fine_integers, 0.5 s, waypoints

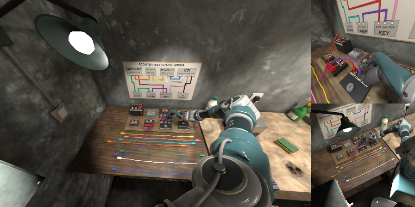R 487 -476 60, 35 61 -71, 92 -37 14, 0, tips 18 36 123, 16 56 125, 6 45 62, -10 43 56, -22 42 51. Base. Camera 116 -59 717, 58 -47 -66, -63 -77 0
48704,-47640,5952,-21562,-15405,-9864,0,1844,3568,12343,1609,5569,12524,633,4509,6234,-1044,4318,5600,-2201,4155,5112,0,0,0

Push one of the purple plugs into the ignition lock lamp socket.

48331,-47177,3800,-21574,-15406,-9806,10,1675,6529,10992,2309,2368,10724,629,4508,6221,-1080,4277,5539,-2159,4151,5115,4,-1,2
